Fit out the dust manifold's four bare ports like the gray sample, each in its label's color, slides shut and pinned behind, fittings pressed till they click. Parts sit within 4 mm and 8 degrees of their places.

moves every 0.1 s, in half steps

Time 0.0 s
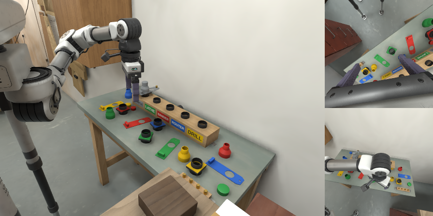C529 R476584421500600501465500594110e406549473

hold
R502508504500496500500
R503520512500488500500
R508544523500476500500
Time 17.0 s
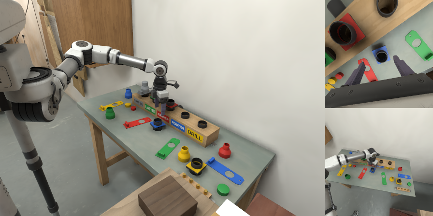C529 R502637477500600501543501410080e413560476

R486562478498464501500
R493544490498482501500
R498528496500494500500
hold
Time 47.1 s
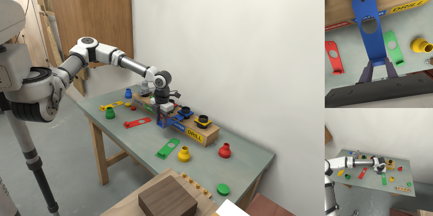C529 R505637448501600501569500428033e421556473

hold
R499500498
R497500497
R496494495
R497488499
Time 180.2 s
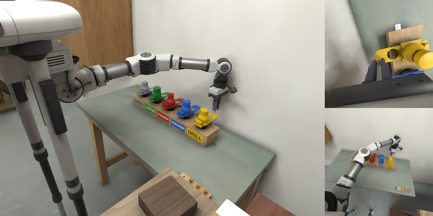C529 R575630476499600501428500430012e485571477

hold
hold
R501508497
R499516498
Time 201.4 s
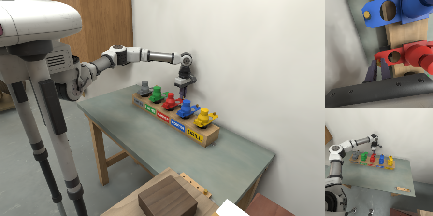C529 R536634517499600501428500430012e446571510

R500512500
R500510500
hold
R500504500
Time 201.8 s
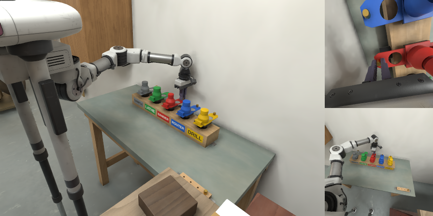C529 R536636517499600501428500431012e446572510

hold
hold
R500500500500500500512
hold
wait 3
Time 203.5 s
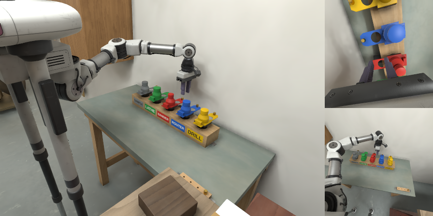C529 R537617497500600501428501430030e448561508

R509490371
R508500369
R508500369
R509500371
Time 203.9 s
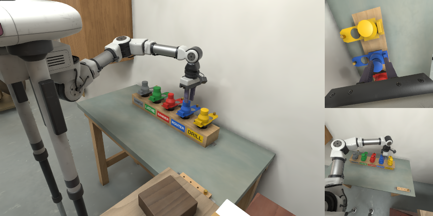C529 R539616469500600501428501430030e456558502

R509502371
R509510371
R509520371
R509530371
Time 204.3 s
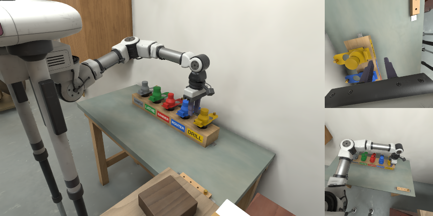C529 R541618441500600501428501430030e468557493

R509536371
R511538370e568524432
R509540371
R509540371
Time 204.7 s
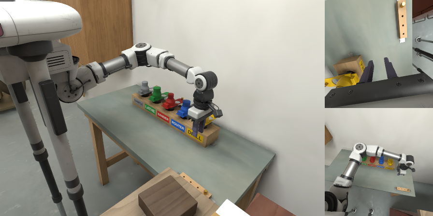C529 R543626412500600501428501431030e482561478

R511538370
R511540370
R510540372
R509540384
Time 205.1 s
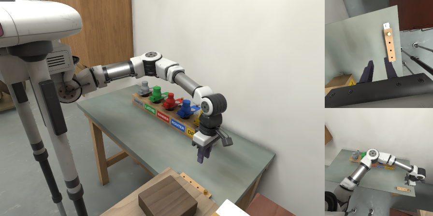C529 R546635384500600501428501430030e494567458

R507540400
R505536429
R502532457
R502524481
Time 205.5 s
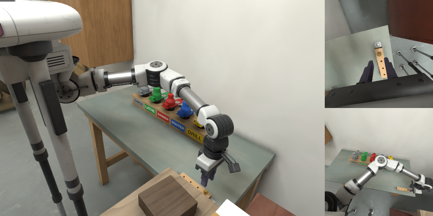C529 R547643368500600501428501431030e499572444

R502516495
hold
hold
hold
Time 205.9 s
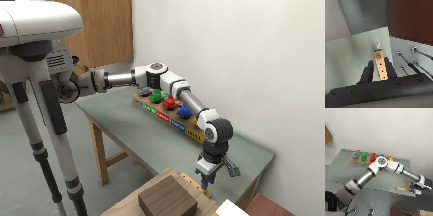C529 R547645367500600501428501431030e499573443

R500508500
R500520500
R500536500
R500544500
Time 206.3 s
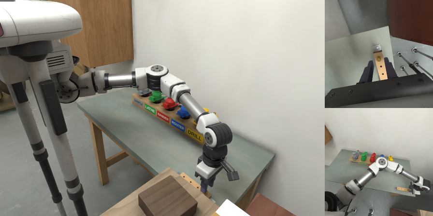C529 R547650367500600501428501431030e499575443

R500540500
R501526502
R498512501
hold
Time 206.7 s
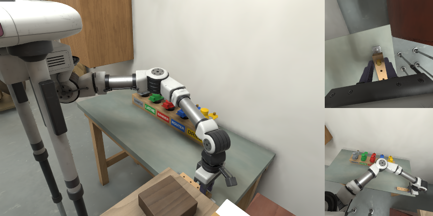C529 R547655368500600501428501431030e499578442

R500500500
R500500500500500500470
R500500500
hold
hold
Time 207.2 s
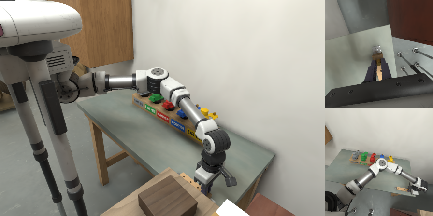C529 R547655368500600501428501431013e499578442

hold
hold
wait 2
R500486500
R500466504
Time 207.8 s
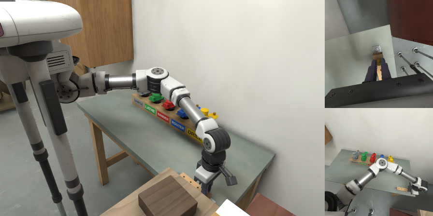C529 R547653368501600501428501431012e499578443

R497436521
R492412541
R487398572
R481392599
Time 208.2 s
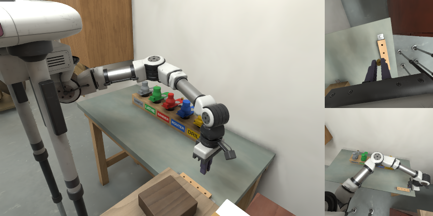C529 R545634379501600500428501431012e496568452

R479392617
R477394627
R476408630
R476428630
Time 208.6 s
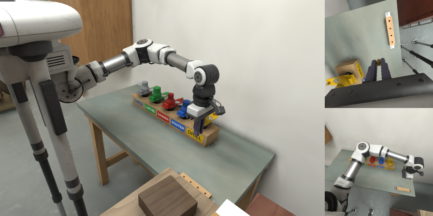C529 R540613406501600500428501430012e484556473

R476458632
R476482632
R476496632
R476500630
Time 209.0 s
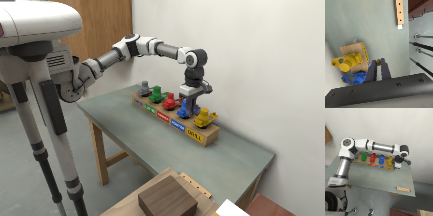C529 R535609434501600500428501430012e468553491

R477500629
R477500629
R477500629
R477500629
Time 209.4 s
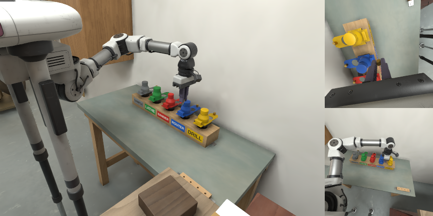C529 R530609462500600500428500431012e452555504

R477500629
R477500629
R477500629
R477504629
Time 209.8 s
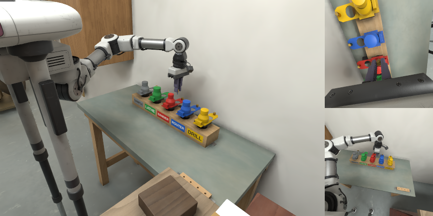C529 R525609490500600500428500430012e438558510

R477514629
R477526629
R478538631
R479546628502500499500
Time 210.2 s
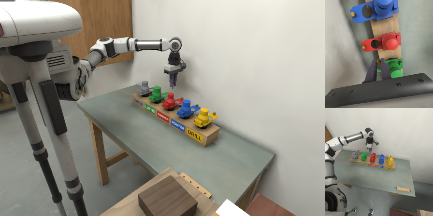C529 R520615518499600500428500430012e430562514

R480550617
R481550599
R488548569
R493544543
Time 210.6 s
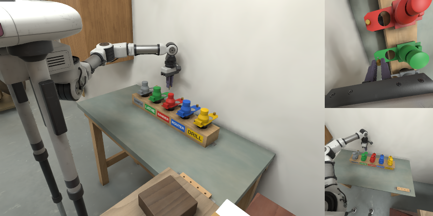C529 R516626536499600500428500430012e428569516

R498532519
R501520506
hold
hold
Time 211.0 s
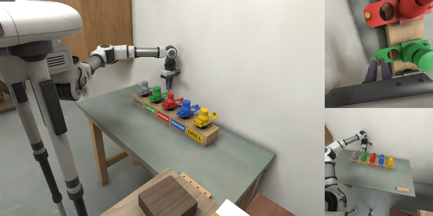C529 R516630538500600501428500431012e428571516

hold
hold
R501506497
R501514497
R499516498
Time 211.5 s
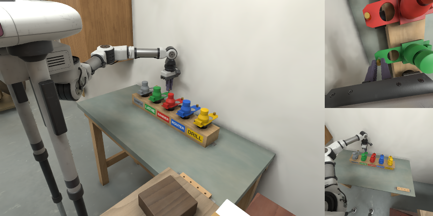C529 R516632538499600501428500431012e428572516

R500512500
R500510500
R500508500
hold
